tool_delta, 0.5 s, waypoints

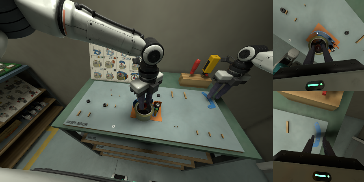R 464 413 362, 1 100 -1, 100 -1 -7, 38. L 40 365 266, 0 100 0, 78 0 63, 31. Base. Head 8 45. Camera 465, 0 71 70, 100 0 0

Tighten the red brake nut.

R500500500 L500500500500500454483 B500500500
